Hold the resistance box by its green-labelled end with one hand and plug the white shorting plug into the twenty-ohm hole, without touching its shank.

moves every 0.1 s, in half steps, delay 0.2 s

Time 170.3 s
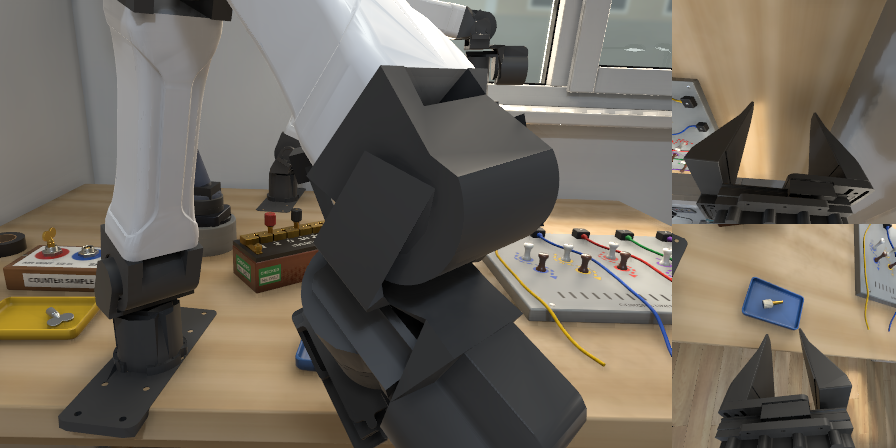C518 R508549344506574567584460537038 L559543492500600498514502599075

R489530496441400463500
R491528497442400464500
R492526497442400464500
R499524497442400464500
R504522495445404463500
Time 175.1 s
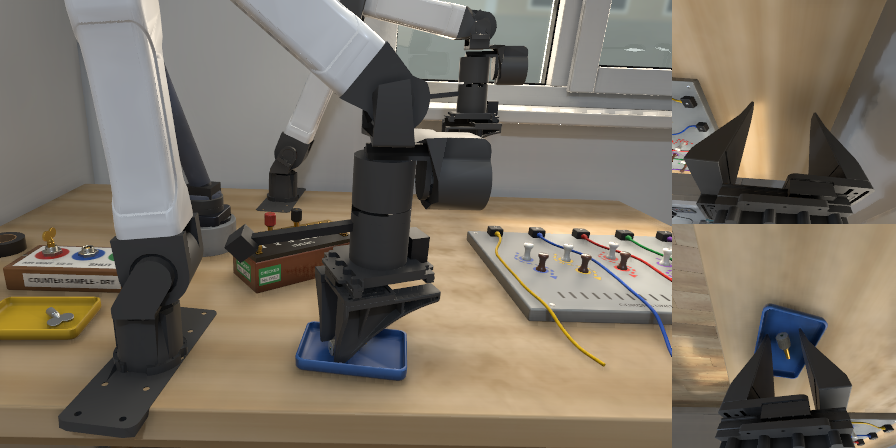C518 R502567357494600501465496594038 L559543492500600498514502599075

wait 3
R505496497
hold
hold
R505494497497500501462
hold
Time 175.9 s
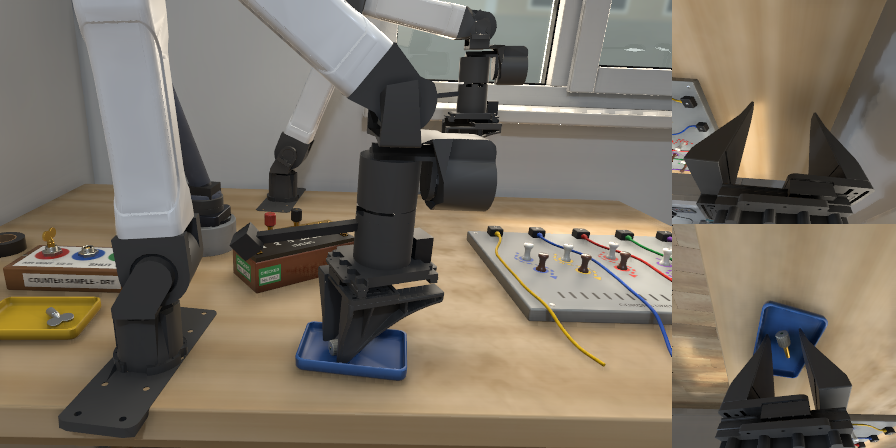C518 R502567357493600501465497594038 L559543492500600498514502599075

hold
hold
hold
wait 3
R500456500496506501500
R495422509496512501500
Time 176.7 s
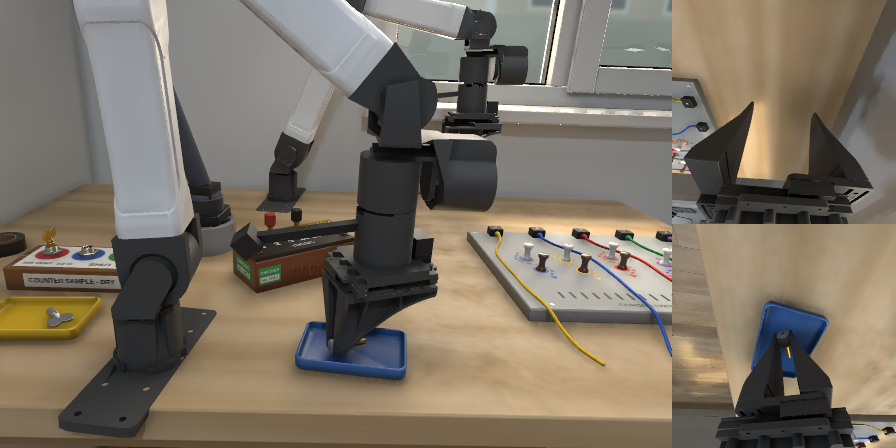C518 R502567357493600501465496594015 L559543492500600498514502599075

R508412539495526503500
R521422575493542502500
R532450618492560504500
R535478649492578506500
R537498668491592509500
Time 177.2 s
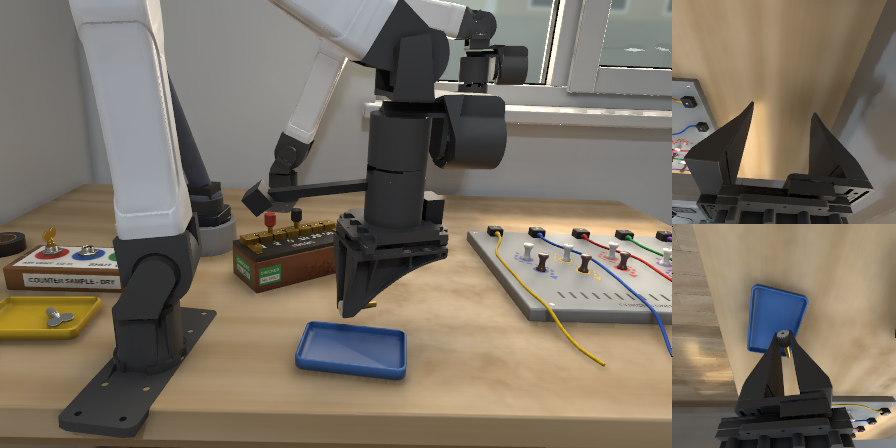C518 R507555367495600501478498597015 L559543492500600498514502599075

R540502678489602507500
R543502679488608504500
R544502677489610503500
R542504672488610504500
R541506668488608504500
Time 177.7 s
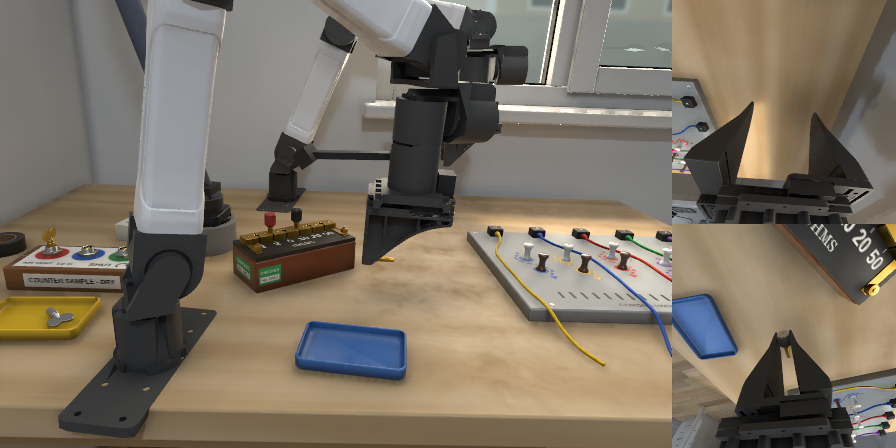C518 R515555399493600499526502597015 L559543492500600498514502599075

R543510660491602503500
R544518652493592502500
R545538631501570498500
R543562605503548497500
R521584562502528501500
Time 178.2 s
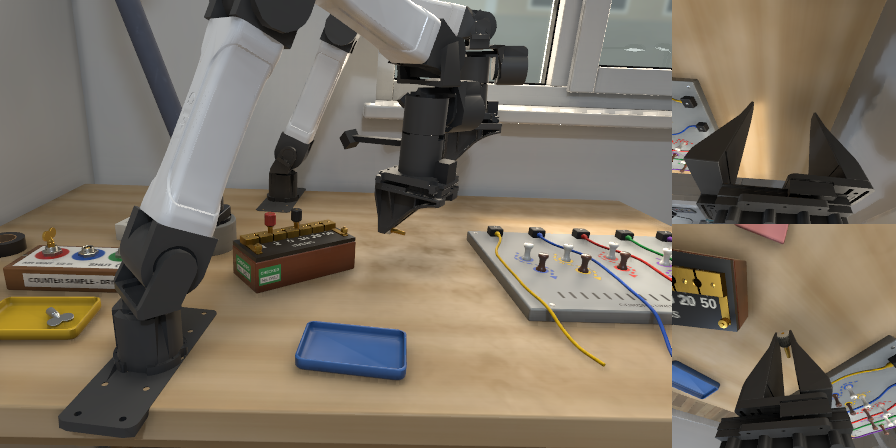C518 R524558427495600500567503574015 L559543492500600498514502599075

R505596529499516504500
R496586511499510504500
R487574502498506506500
R485558501497504508500
R485552499
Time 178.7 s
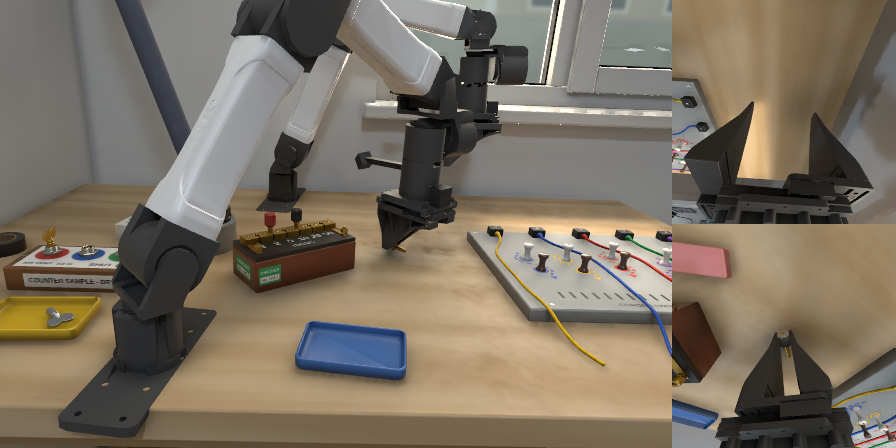C518 R525568431495600500573504569015 L559543492500600498514502599075

hold
R485550499
hold
R485550499496502507500
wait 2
R480538496495502509540 L500498500500500500463
R477518494494500511540 L503498499501500498500
R479456495497498508540 L507498498499500496500
R466394482494492506528 L511500493501500492500
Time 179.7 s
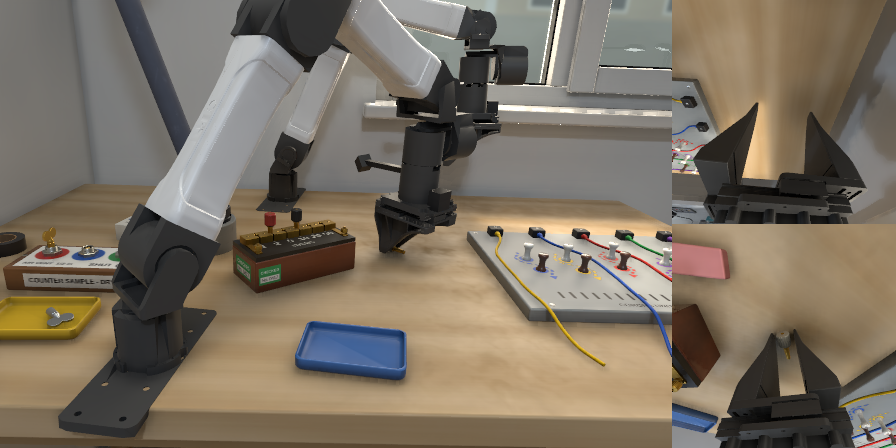C518 R527568432497600503573500568047 L559543492500600498514502599043

R461350470492476497500 L504500468501508479500
R469322466496458480500 L492502434501516465500
R458344454497434465500 L469504391498528455500
R436392439492416460500 L452500360494538448500
R417442426484402461500 L451498342488542441500
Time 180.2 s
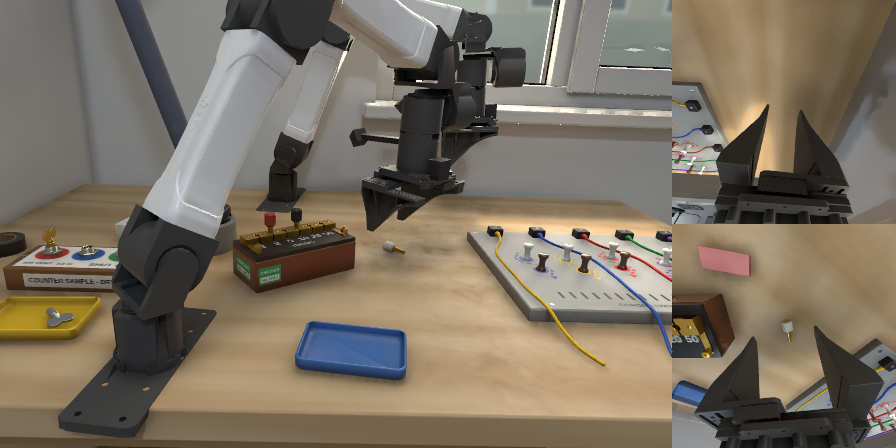C518 R523550429501600501565499576075 L555546486505600498522500598038

R402482415476396465500 L450504340482542441500
R404496415473394466500 L450508340477542444500
R411492420477394463500 L448508339471542448500
R412482422480392460500 L451506344468540451500
R415478421480394458500 L455508352466538457500
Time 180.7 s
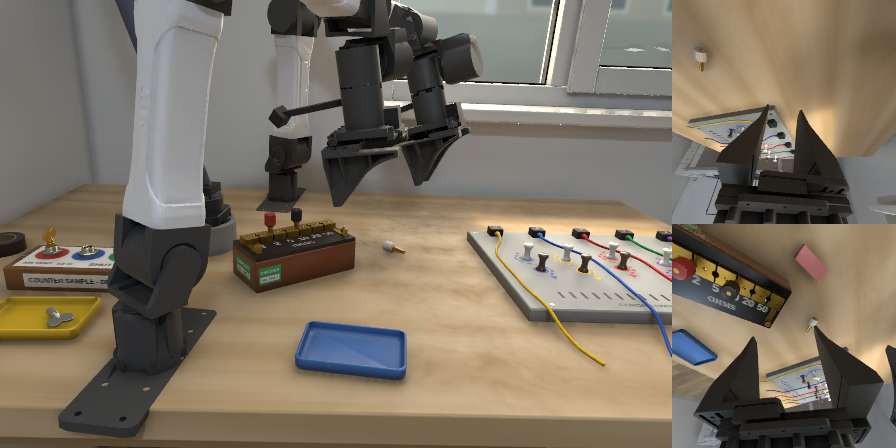C518 R501543414521598498506501600075 L538549454530594481556499583038

R415478421477402461500 L461522371470530465500
R418482422477412463500 L468538394477522475500
R429496440482428466500 L476546427486512485500
R440510453489444471500 L484548453492504491500
R457526465494468481500 L494544475497498495500
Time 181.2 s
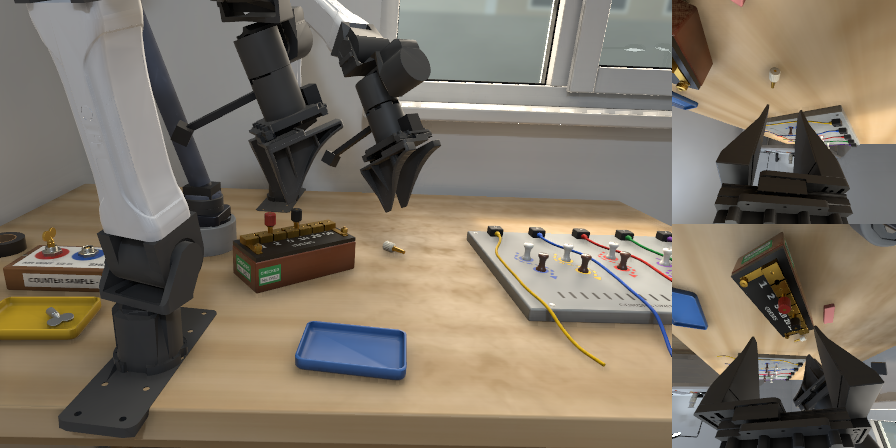C518 R482540404539591510452511587075 L527554434536585462573500569038

R473534474497486489500 L498536493503496499500
R488528485 L500526500
R497518495502502494500 L503516499
hold
hold
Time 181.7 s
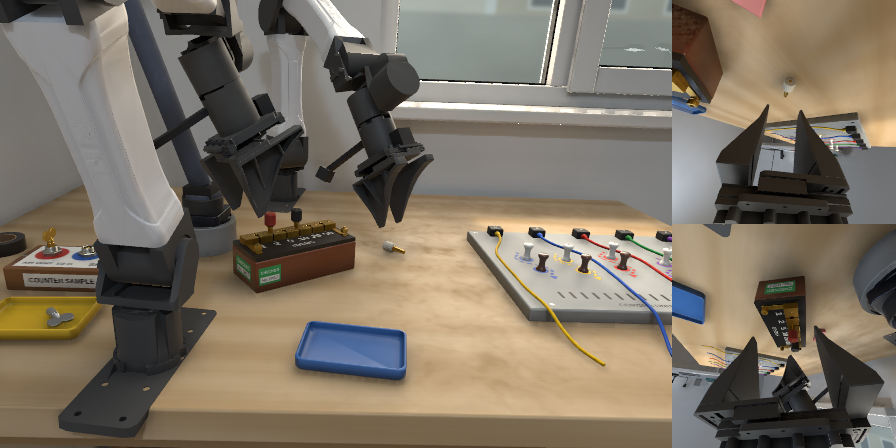C518 R477545399542590510443517581075 L526558432536585462573500569038

hold
R504502501
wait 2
R505518504501502496500 L509530505504494499500
R507534504497502495500 L514544509506490502500
R511544506496502494500 L516556514508490503500
R511550504494504494500 L513560517508490503500
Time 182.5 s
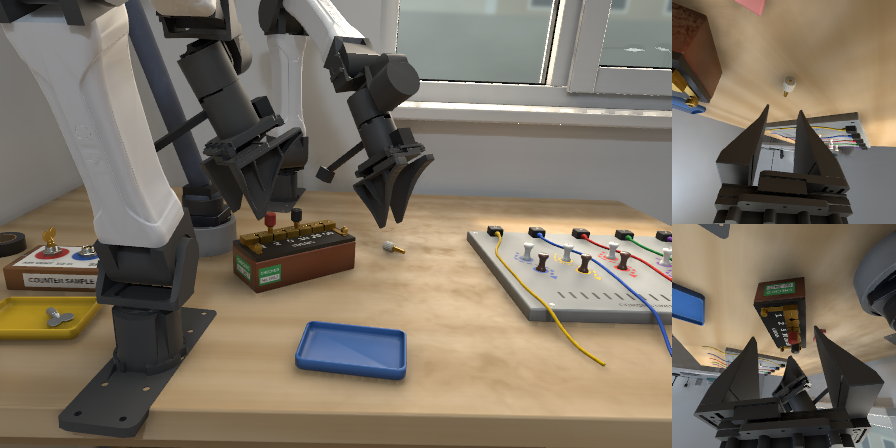C518 R477546399542590510444517581075 L527560432536585463572500569038

R513548506492504493500 L511556516508490503500
R513544506 L509550511
R511540506496502494500 L506542506
R508534501 L504538508503494499500
R505524497500500500500 L503530509
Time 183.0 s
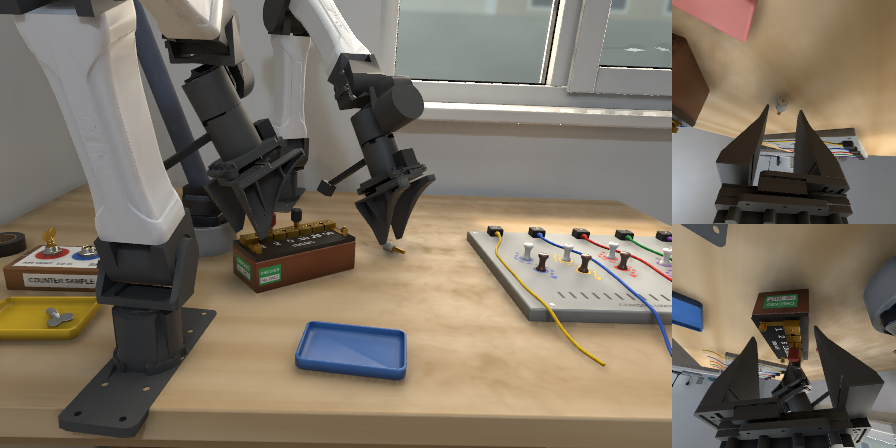C518 R478553399543590505444522580075 L528567433535587466571499571038

R504516495505498504500 L503524509
R505510491506496506500
R505508485
R503508486510496508500
R500510487509496509500
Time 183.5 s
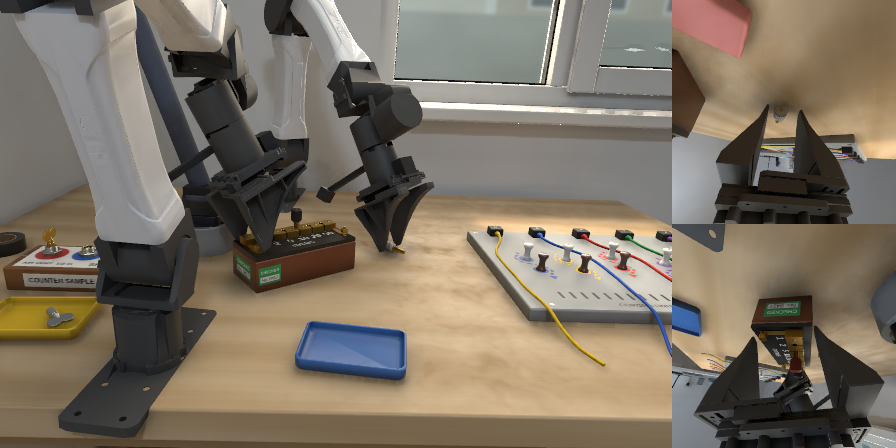C518 R479555398542590506445521581075 L527569434535587467570499571038

R499512489509496509500
R499512489511496510500
R498512493511496510500
R497512495514496509500
R497512501512496508500
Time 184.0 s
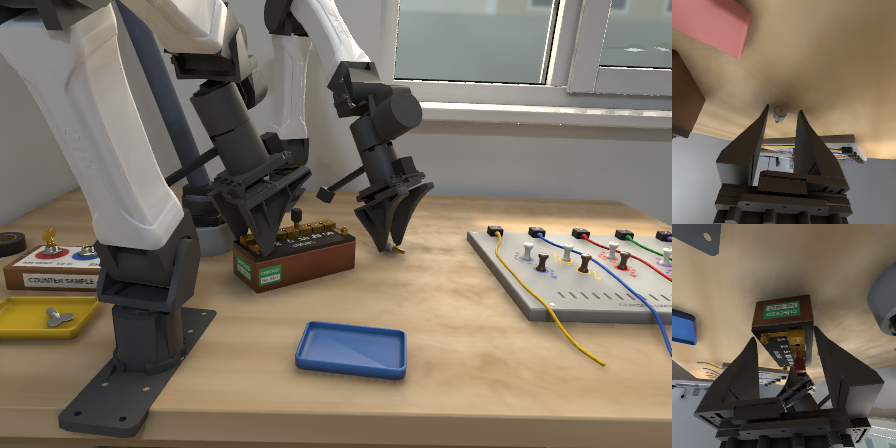C518 R479556398537592513444511582075 L527569434535587467570499571038

R497510503513496506500
R497510503509498505500
R497508501
hold
hold
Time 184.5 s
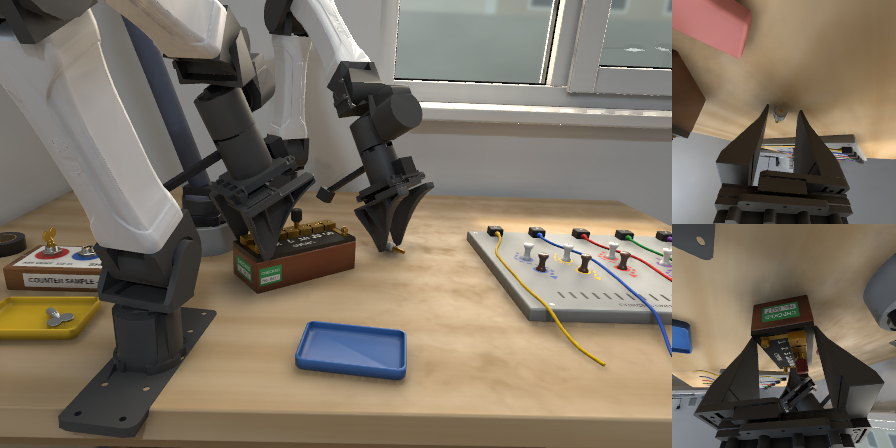C518 R478557398534592518444504583075 L527569434535587467570499571038

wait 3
R497506501502498501460 L504514508502496501462
R497506501502498501460
R498506499502498501490
R498506499502498501490
R498506499502498501490
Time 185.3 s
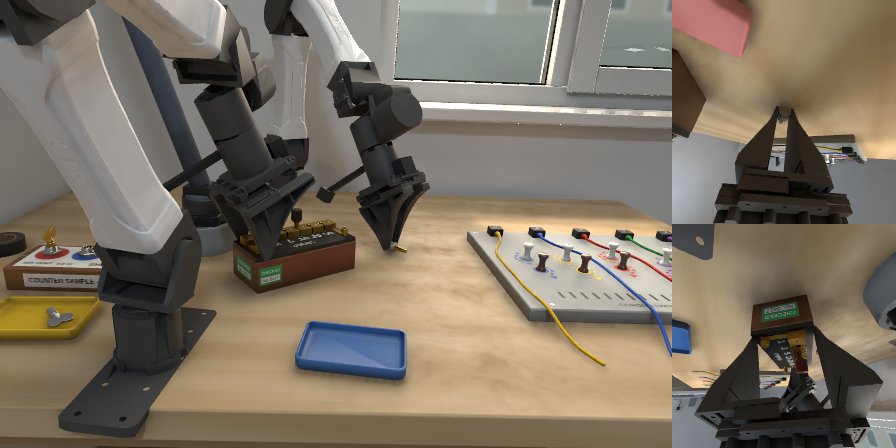C518 R478557398534592519444504583073 L527569434535587466570499571014

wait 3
L488466504499494510500
L471424499494492523500
L452400492494480549500
L441384480490466573500
L434392476491454590500
L418414485496446606500
